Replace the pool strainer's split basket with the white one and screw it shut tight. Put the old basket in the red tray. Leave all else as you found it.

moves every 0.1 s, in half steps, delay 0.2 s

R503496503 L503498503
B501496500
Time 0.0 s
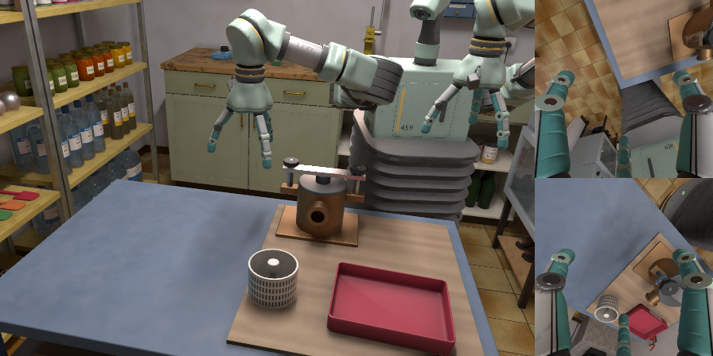C526 R493589470500600500600500497142t500418647i571541647m429541647e559552479 L605572461499600500400499503142t500582647i571459647m429459647e668527488

B505484498
B510469497
B514455495
B517448495
B517445494
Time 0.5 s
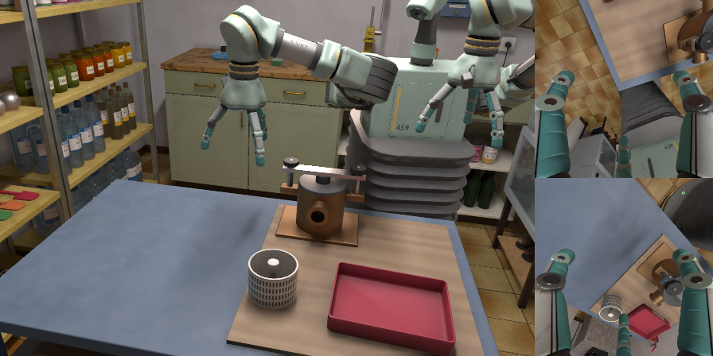C526 R487588468499600500600501496142t500418647i571541647m429541647e553552478 L599571460499600500400499503142t500582647i571459647m429459647e662527486

B516450495
B512460496
B508476498
hold
hold
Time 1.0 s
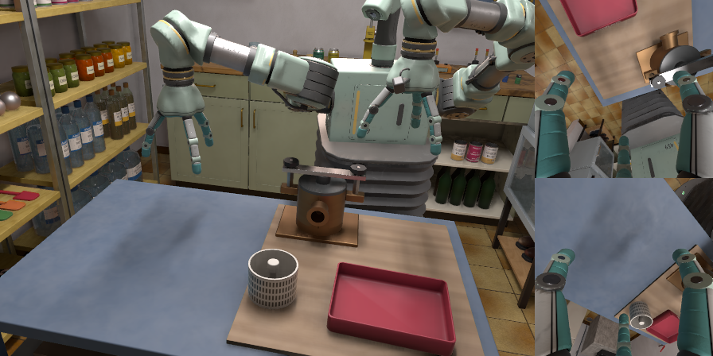C526 R458590463501600500600499494142t500418647i571541647m429541647e527551472 L569572452500600500400500505142t500582647i571459647m429459647e636527479

hold
hold
hold
hold
hold
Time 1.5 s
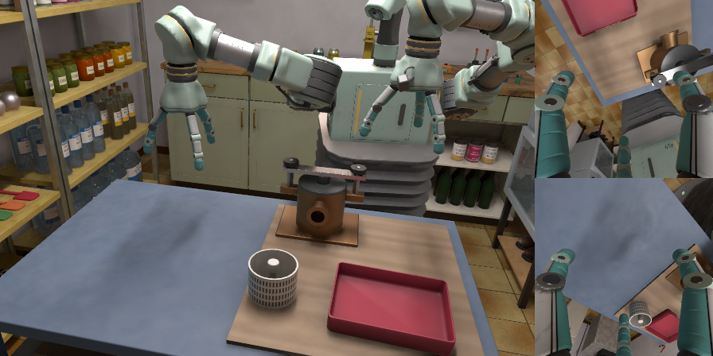C526 R460589464500600500600500495142t500418647i571541647m429541647e525551471 L571572453499600500400499505142t500582647i571459647m429459647e635527478

hold
hold
hold
hold
hold
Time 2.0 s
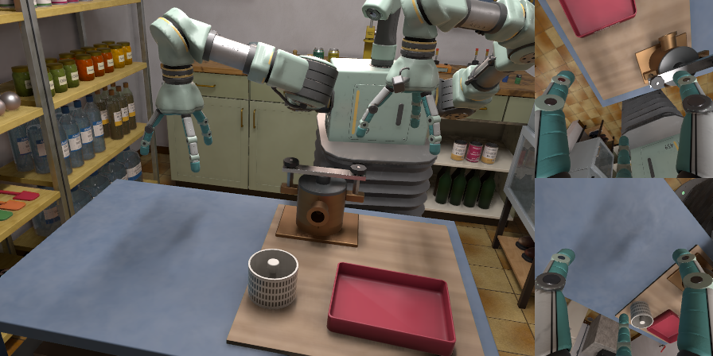C526 R458589463500600500600500494142t500418647i571541647m429541647e525551471 L570572452500600500400500505142t500582647i571459647m429459647e634527478

hold
hold
hold
R501494504
R497492506500502503500
R494490508501504504500
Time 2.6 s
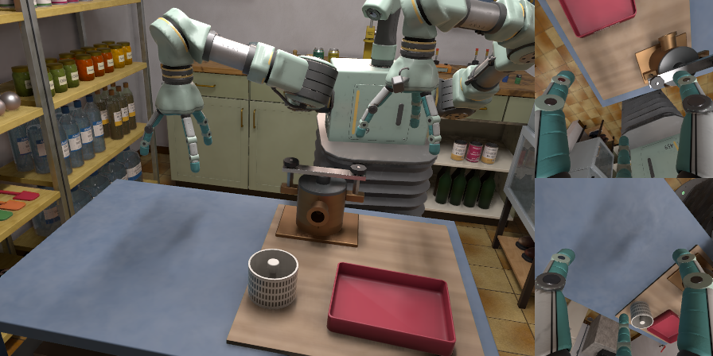C526 R458589463500600500600500494142t500418647i571541647m429541647e524552471 L569572452500600500400500505142t500582647i571459647m429459647e634527478

R490488510501506507500
R487486512501508507500
R484484515501510510500e486520494
R481480518503512511500
R478478521502514514500
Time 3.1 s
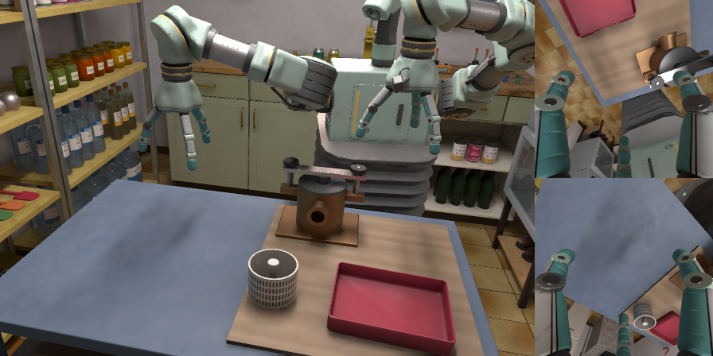C526 R456588464497600501600503492142t500418647i571541647m429541647e524552471 L569572452500600500400500505142t500582647i571459647m429459647e634527478

R475474521504514516500
R474470522502516517500e480526494
R473466523504518518500
R472464526504518521500
R472460526505520523500e479528495
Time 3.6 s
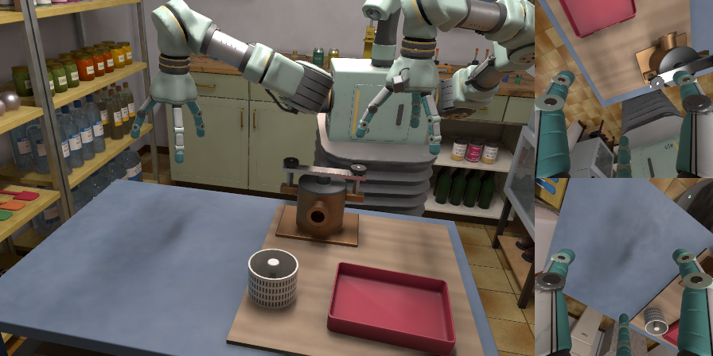C526 R451584468489599503598512483142t500418647i571541647m429541647e522555470 L569572452500600500400500505142t500582647i571459647m429459647e634527478

R474456528505520526500e478536494
R474452528505522528500e475540494
R475450526506522530500e473538495
R478448523506522533500e475538497
R482444522508522534500e477540497
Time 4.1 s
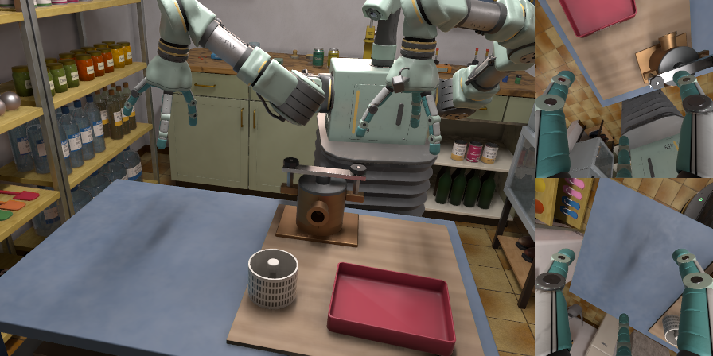C526 R445577473474596509592527471142t500418647i571541647m429541647e517560469 L569572452500600500400500505142t500582647i571459647m429459647e634527478

R487440521508520537500e473542498
R491438517507520540500e470544498
R497438514509520541500e469548499
R501438507509520544500e475550499
R510436502510518546500e469552502
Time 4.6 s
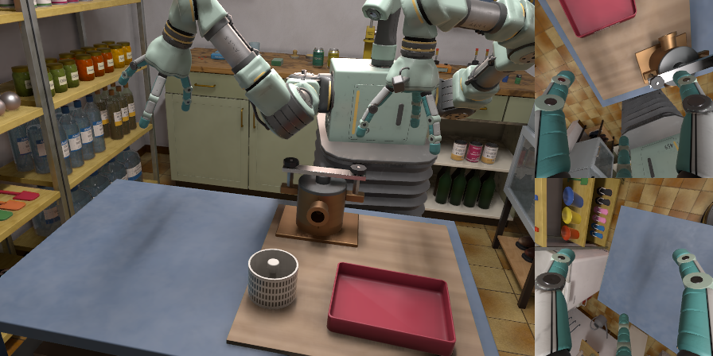C526 R440566477454587518578549460142t500418647i571541647m429541647e512568469 L569572452500600500400500505142t500582647i571459647m429459647e634527478

R516438493510516548500
R522440488511514550500
R529446481513512551500e473560506
R535450473514510553500e472558508
R543458464516508554500e469562510
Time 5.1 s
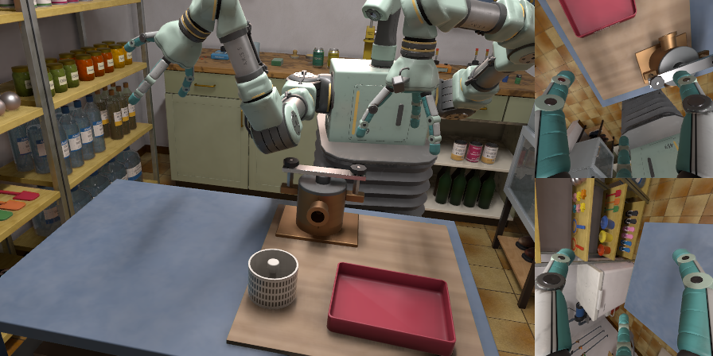C526 R441552477431565532550575456142t500418647i571541647m429541647e506579469 L569572452500600500400500505142t500582647i571459647m429459647e634527478

R551464457518506557500e467560512
R558470456521504557500e466564516
R501500501500500500500
hold
hold
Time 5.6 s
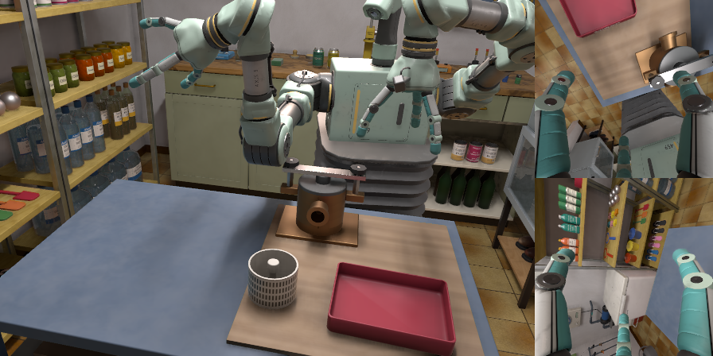C526 R446546473419545538529587460142t500418647i571541647m429541647e502585470 L570572452499600500400499505142t500582647i571459647m429459647e634527478

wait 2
R501496501500500500500
R501488501
R501482504
R501476504
R503480506
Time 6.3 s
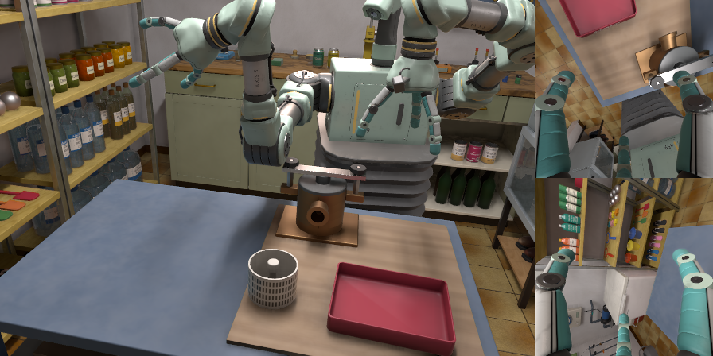C526 R446545472419544538529587460142t500418647i571541647m429541647e503585470 L570572452500600500400500505142t500582647i571459647m429459647e634527478

hold
hold
hold
R511474500498504510500t500502500i498499500m502499500e507494499 L490506512t500497500i498501500m502501500
R520450501498510521500t500511500i491495500m509495500e510486496 L477514522500500503500t500489500i490506500m510506500
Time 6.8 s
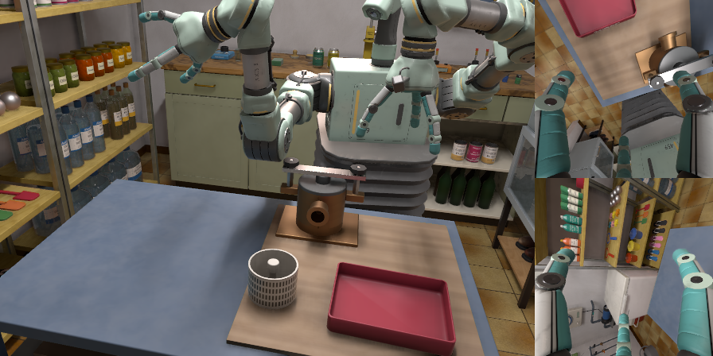C526 R446543473419545538529587460142t500418647i571541647m429541647e503582470 L569572453500600500400500505142t500582647i571459647m429459647e634527478

R533424499498516535500t500512500i490494500m510494500e513478496 L458526534500502503500t500488500i490506500m510506500
R538412500499520542500t500510499i491495499m509495499e511478497 L447532542501502504500t500490500i491505500m509505500
R542410501500522547500t500507499i491495499m509495499e504478499 L441538548501502504500t500493500i491505500m509505500
R542410504500524547500t500505500i490494500m510494500e493480504 L438542551501502504500t500495500i490506500m510506500
R542416507500524547500t500505500i489494500m511494500 L439544549500502506500t500495500i491505500m509505500
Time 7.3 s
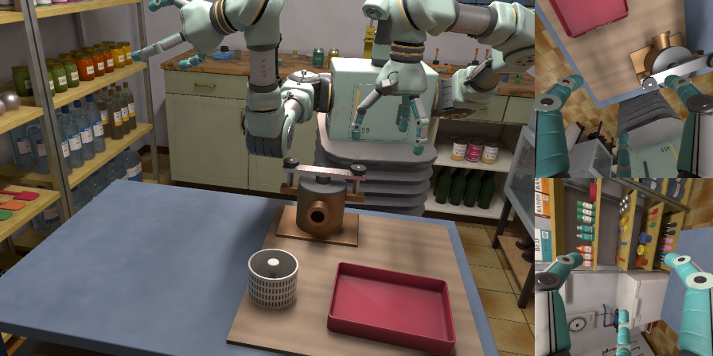C526 R450532473416530545510590457120t500432646i559534647m441534647e505578469 L563576457498600501400498506120t500568647i559466647m441466647e629530476

R544422511500526547500t500506500i489494500m511494500 L445548544t500494500i490505500m509505500
R542428512499526548500t500508500i490494500m510494500 L462550530t500493500i490506500m510506500
R543434514500528547500t500508500i490494500m510494500 L481548518500502503500t500492500i490506500m510506500
R541440514500528547500t500509500i490494500m510494500 L494534508t500492500i490506500m510506500
R542444515499528545500t500509500i490494500m510494500 L501518504t500492500i490506500m510506500
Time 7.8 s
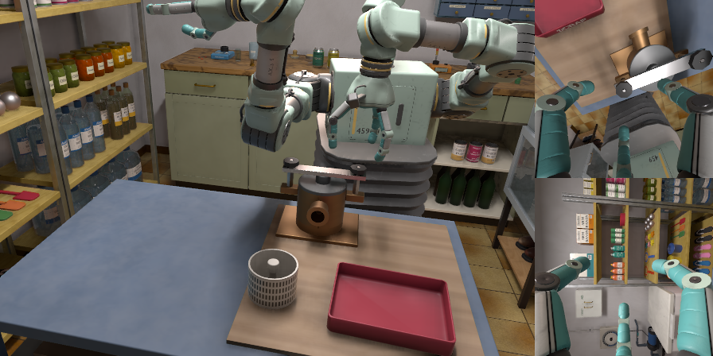C526 R457517474419507558478588458092t500441646i544526646m456526646e502575470 L552584465496600501400496507094t500559647i545473647m454473647e623535474

R541450517499528545500t500509500i490494500m510494500 Lt500492500i489506500m511506500
R539454518499528545500t500512500i496497500m504497500 Lt500490500i495503500m505503500
R536458518500530544500t500512500i496498500m504498500 Lt500488500i495503500m505503500
R536462518502530545500t500512500 Lt500488500
R536466518502530545500t500506499i488493497m512493497 Lt500496499i493504498m507504498
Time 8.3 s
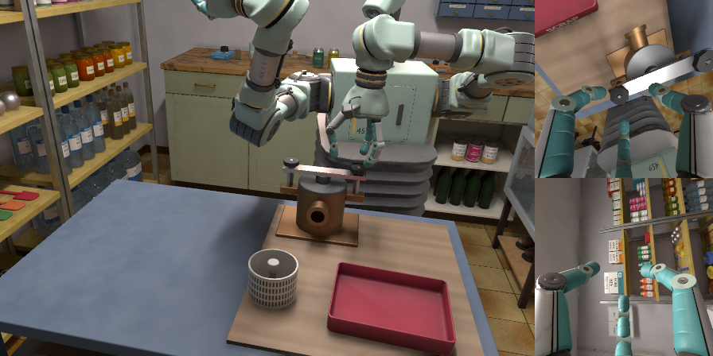C526 R465506476433484572444576465061t500456646i531518647m469518647e496573473 L551589465495600501400495507063t500546647i531482647m468482647e623538472

R538470517502530545500t500502500i499499500m501499500 Lt500487496i481511493m519511493
R535474516502530545500t500508498i492495497m508495497 Lt500496499i497502499m504502499
R535478516502530545500t500501500i504503501m496503501 Lt500489498i492505497m509505497
R535482516503530544500t500500501e458494523 Lt500503502i510494503m490494503
R535486516503530544500e458492523 L503498503
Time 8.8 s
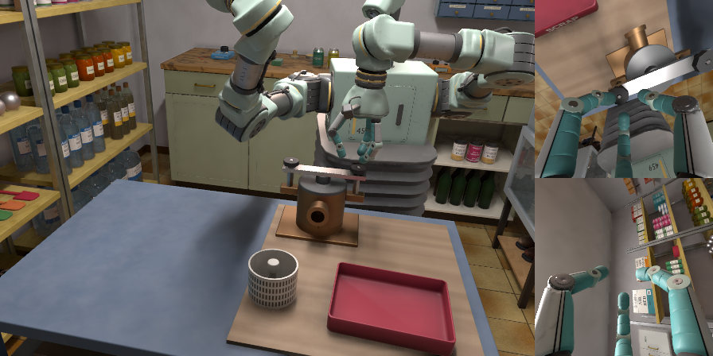C526 R473499480457466583419555480043t500468646i524514645m476514645e489571476 L551589465495600501400495507032t500530645i518489643m482489643e623538472

R535488514503530544500e461490523
R534492512503530544500
R534496512506530544500
R532502511506530544500
R532506511506530544500
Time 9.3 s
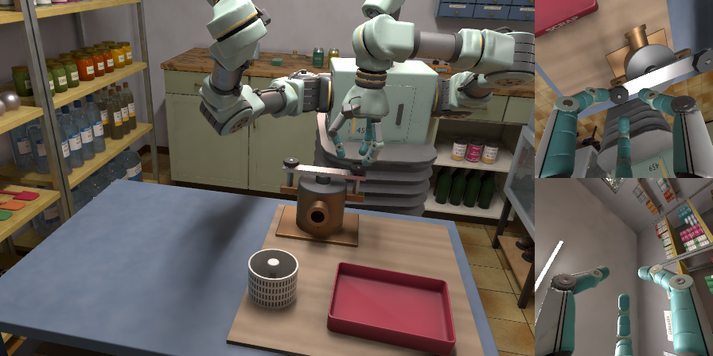C526 R480496482486455588404528499048t500468647i528516646m472516646e480570481 L551589466495600501400495507048t500532647i527484646m472484646e624538472

R532510508506530544500
R531512506509530544500
R532516505509530544500
R530520505509530544500
R530526505509530544500
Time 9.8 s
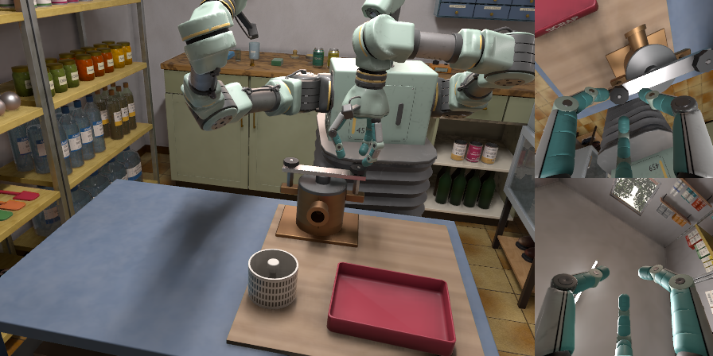C526 R487498483518452586402498519049t500468647i528516646m472516646e471570487 L551589466495600501400495507049t500533647i528484646m472484646e624538472

R530530502509530544500
R530534502510530543500
R530538502509530541500
R528542501509530541500
R528548501509530544500
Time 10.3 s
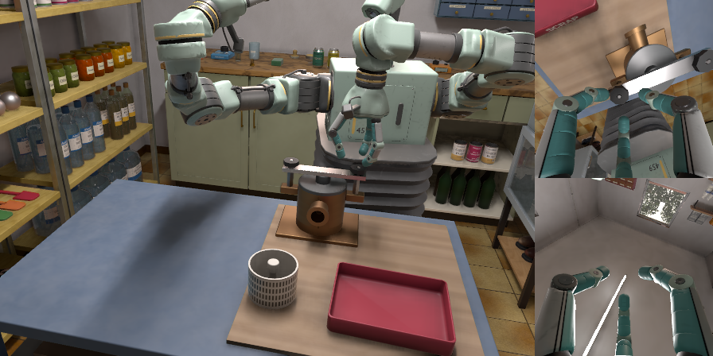C526 R493503483548457576413468537049t500468647i528516646m472516646e463570495 L551589466495600501400495507049t500533647i528484646m472484646e624538472

R527552499509532544500
R528556501507532545500e465498547
R527560499506530544500e468496547
R527564499504530545500
R528568498504530545500
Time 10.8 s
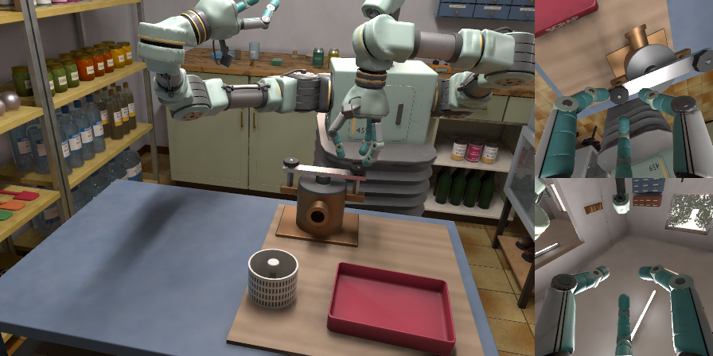C526 R498514481574470561435443550049t500468647i528516646m472516646e455571504 L551589466495600501400495507049t500533647i528484646m472484646e624538472

R527570499502530545500
R527574499502528545500
R527576499499528545500
R525576501497526544500
R518554502496518534500
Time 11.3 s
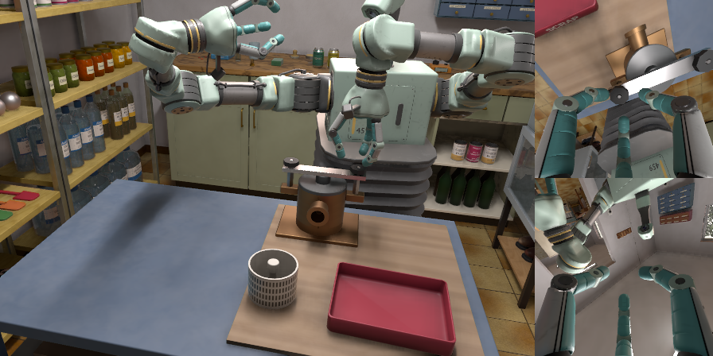C526 R504528480590494543466426559049t500468647i528516646m472516646e449570514 L551589466495600501400495507049t500533647i528484646m472484646e624538472

R511530503497510520500
hold
hold
hold
hold
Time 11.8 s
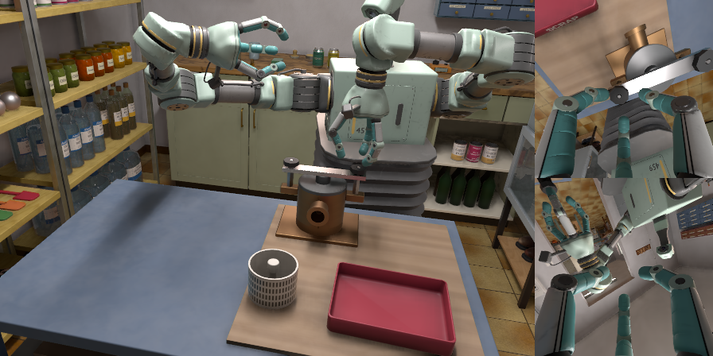C526 R506539480594513533489422562049t500468647i528516646m472516646e446570519 L551589466495600501400495507049t500533647i528484646m472484646e624538472

hold
hold
R507494504 L504496504
R508494506 L506496506
hold
L504496504
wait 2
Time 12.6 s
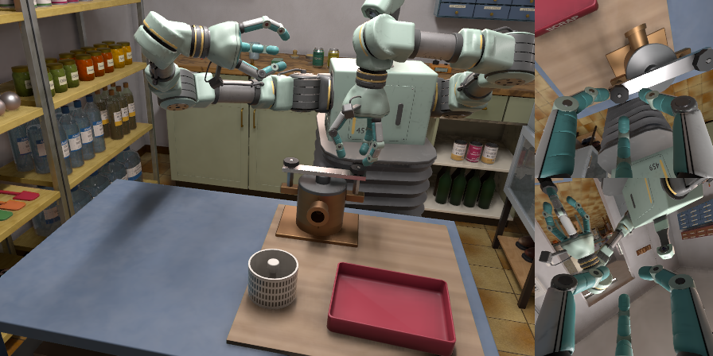C526 R507539480594513532489423562049t500468647i528516646m472516646e446570519 L552589466495600501400495507049t500533647i528484646m472484646e624538472

R506512503497504508500
R511530503495508518500
R517550500492512530500
R520564501489516538500
R521572499486516543500
R523574498483516546500
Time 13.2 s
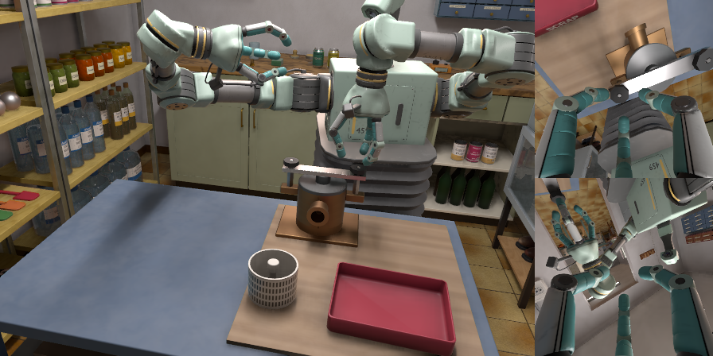C526 R508543480593520529497423564049t500468647i528516646m472516646e446570520 L552589466495600501400495507049t500533647i528484646m472484646e624538472

R521574496482514548500
R521572496479510548500
R520568495479508548500
R520566495477504549500
R520562492479502548500
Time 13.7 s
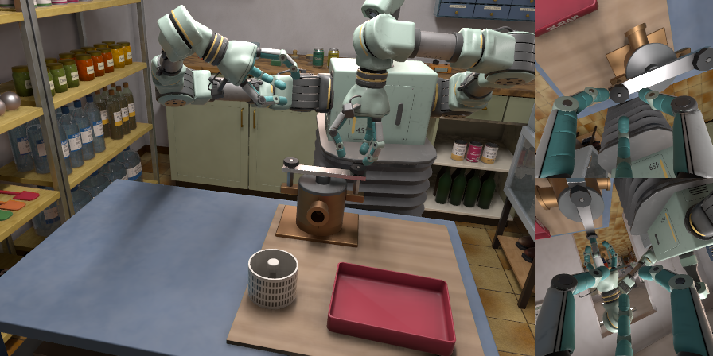C526 R512559478585550516525434571049t500468647i528516646m472516646e444569524 L552589466495600501400495507049t500533647i528484646m472484646e624538472

R519560493479498548500e510476485
R519556493479496548500
R519552493480492549500
R519548493482490550500
R516546493483490549500
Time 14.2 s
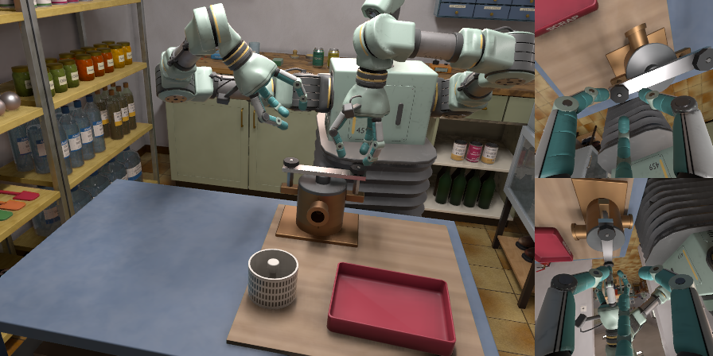C526 R514572476564576507544456578049t500468647i528516646m472516646e445566522 L552589466495600501400495507049t500533647i528484646m472484646e624538472

R514542495486488549500
R513540493489488549500
R511534495492488549500
R510530496493488548500
R506522497496490542500
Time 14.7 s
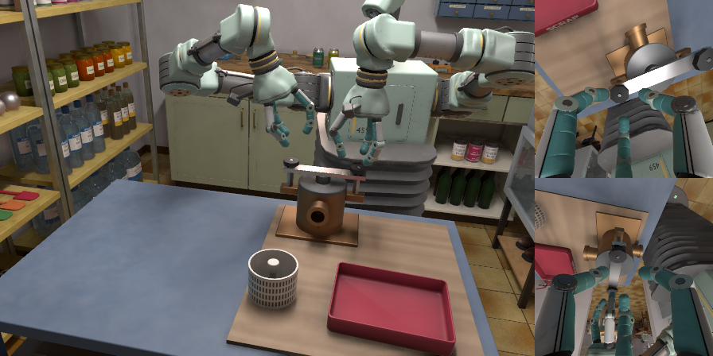C526 R516583474532595501548483586049t500468647i528516646m472516646e451558514 L552589466495600501400495507049t500533647i528484646m472484646e624538472

R504516499496492534500
R503510500498494524500
R504506502498496518500
R503504503
hold
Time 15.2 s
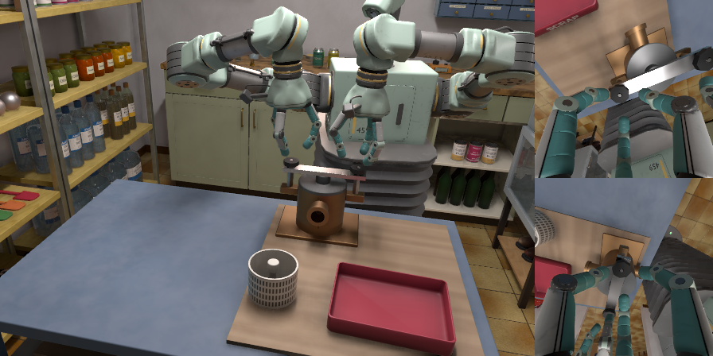C526 R516588473509600499546497589049t500468647i528516646m472516646e456553509 L552589466495600501400495507049t500533647i528484646m472484646e624538472

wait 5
R501498501
hold
hold
R503500500 L503500503
R503504500 L504504502
R504508499 L506508500
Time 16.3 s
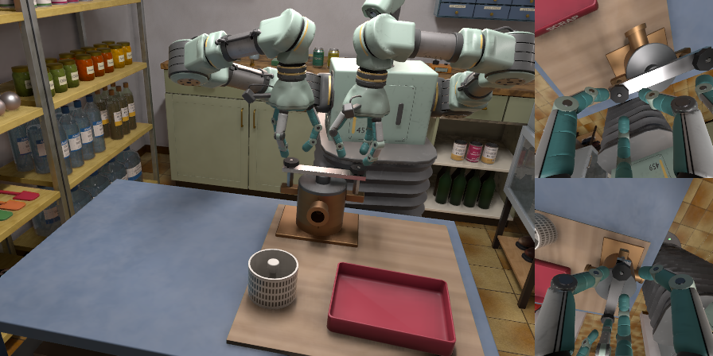C526 R516589473504600499545499589049t500468647i528516646m472516646e457552508 L552589466495600501400495507049t500533647i528484646m472484646e624538472

R504512499 L506512500
R504512499 L506512500
R504512499 L506514500
R504512499 L506512500
R506512500 L506512500
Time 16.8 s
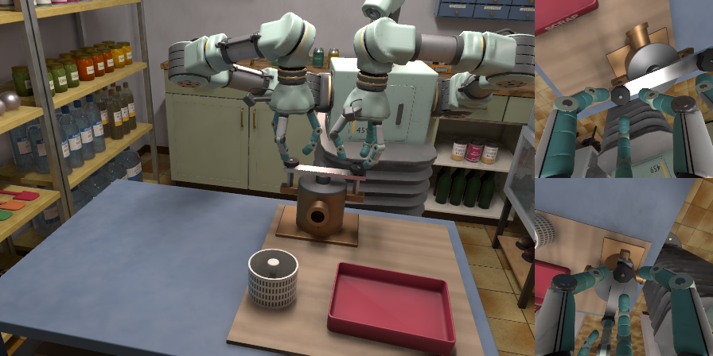C526 R516591473504600499545499589049t500468647i528516646m472516646e457553508 L552591466495600501400495507049t500533647i528484646m472484646e624539471

R506512500 L506512500
R504512502 L506512500
R503512500 L504514502
R501512501 L503512503
R501512501 L503512503
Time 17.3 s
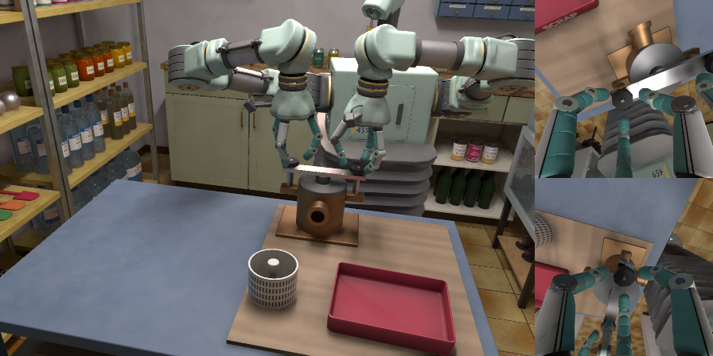C526 R517594472504600499545499589049t500468647i528516646m472516646e457555507 L553594465495600501400495507049t500533647i528484646m472484646e625541470

R503512503 L503512503
R503512503 L503512503
R503512503 L503512503
R503512503 L503512503
R503512503 L503512503
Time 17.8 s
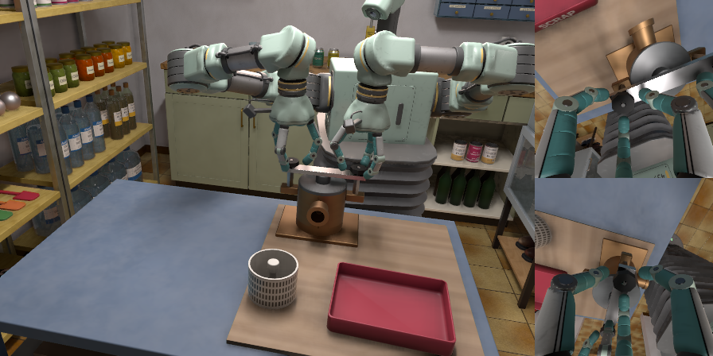C526 R517597472504600499545499589049t500468647i528516646m472516646e456556507 L553597465495600501400495507049t500533647i528484646m472484646e625543469

R501496501m499500501 L503498503
R501496501
hold
hold
hold
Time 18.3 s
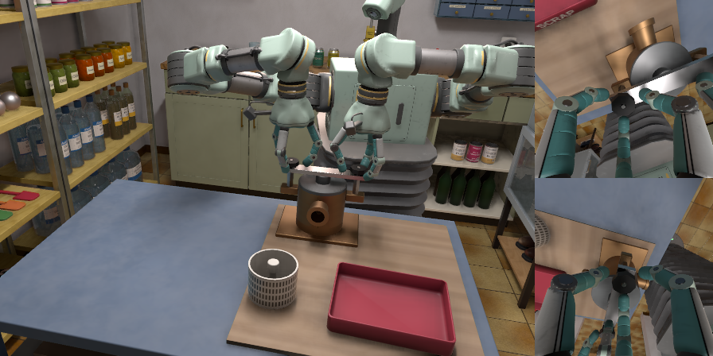C526 R517597472505600499545499589049t500468647i528516646m472516646e456557507 L553597465495600501400495507048t500533646i528484646m472484646e626543469

Rm498500501
R503496503 L503496500
R503492503 L503492500
R503490503 L501490499
hold
Rm501500500
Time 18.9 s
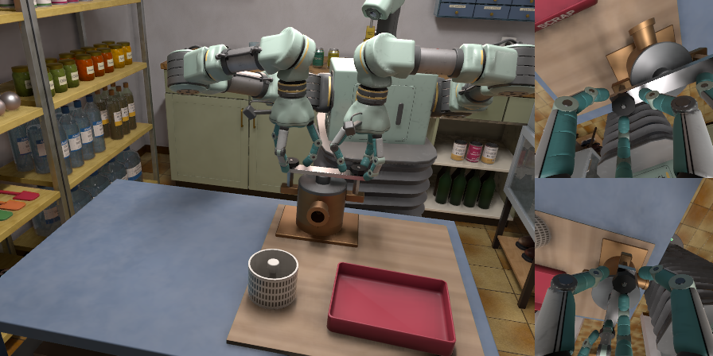C526 R517597472504600499545499589049t500468647i528516646m471516647e456557507 L553597465495600501400495507049t500533647i528484646m472484646e626543469

hold
R501496501
hold
Rt500503500i499499501m503498500 Lt500497500i499501500m501501500
R501498501500498500500t500512500i491495501m511494500 L503498503500498500500t500489500i491505500m509505500
R501498501500496500500t500513500i490494500m512493500 L503498503500496500500t500488500i490506500m510506500
R501496501500492500500t500512499i488493499m511494499 L503498503500492500500t500488500i490506500m510506500
